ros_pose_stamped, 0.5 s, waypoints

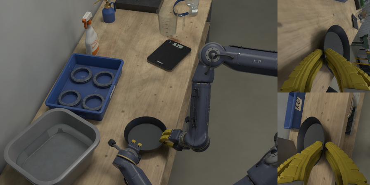R 568 112 38, 75 -18 -64, -66 -26 -70, 4. L 663 217 38, 29 -72 -64, -16 -69 71, 3. Camera 15 1159 1554, 38 -59 -71, -86 -50 -5
right_pose: {position: {x: 0.5681, y: 0.1117, z: 0.0380}, orientation: {x: -0.696, y: 0.579, z: -0.380, w: 0.188}}
right_gripper: {position: 0.0044}
left_pose: {position: {x: 0.6631, y: 0.2172, z: 0.0382}, orientation: {x: 0.904, y: -0.016, z: 0.165, w: 0.393}}
left_gripper: {position: 0.0028}

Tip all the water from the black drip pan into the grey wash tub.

right_pose: {position: {x: 0.5756, y: 0.1209, z: 0.1226}, orientation: {x: -0.693, y: 0.576, z: -0.383, w: 0.201}}
right_gripper: {position: 0.0000}
left_pose: {position: {x: 0.6640, y: 0.2293, z: 0.1223}, orientation: {x: 0.903, y: 0.008, z: 0.167, w: 0.396}}
left_gripper: {position: 0.0000}
